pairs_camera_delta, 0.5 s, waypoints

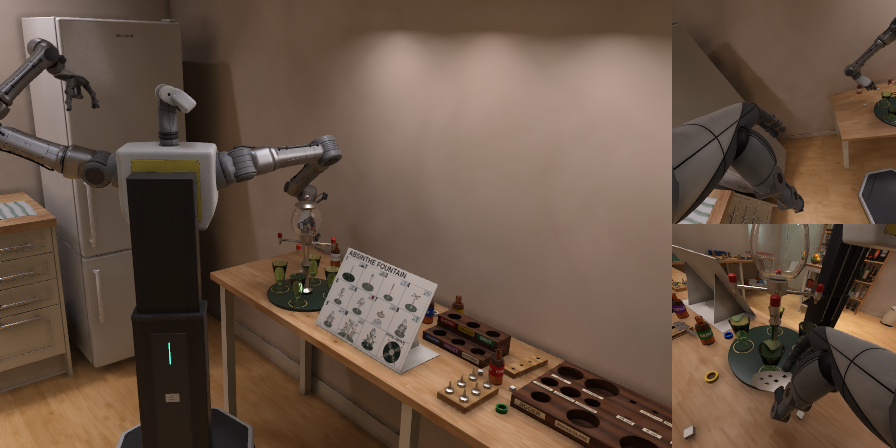R -93 74 2493, 37 93 6, -50 25 -83, 16, tips 16 27 123, 18 72 124, 7 48 69, -11 46 61. L -943 -440 2169, 13 97 22, -43 26 -87, 99, tips 9 6 133, 26 -109 135, 7 -109 135, -11 -44 72. Base. Camera 1782, 3 -95 -30

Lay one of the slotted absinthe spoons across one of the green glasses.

R: position x=-102 y=-41 z=-45 rotation rx=-0.2 ry=-5.9 rz=-1.7 grip=-15 thumb thumb_x=+0 thumb_y=+8 thumb_z=-3 index index_x=+1 index_y=-7 index_z=-3 middle middle_x=+0 middle_y=+0 middle_z=-1 ring ring_x=+0 ring_y=+0 ring_z=-1 | L: position x=-1 y=+0 z=+0 grip=+1 thumb thumb_x=+0 thumb_y=+1 thumb_z=+0 middle middle_x=+0 middle_y=+0 middle_z=+0 ring ring_x=+0 ring_y=+0 ring_z=+0 | base forward=+0 left=+0 turn_left=+0.0
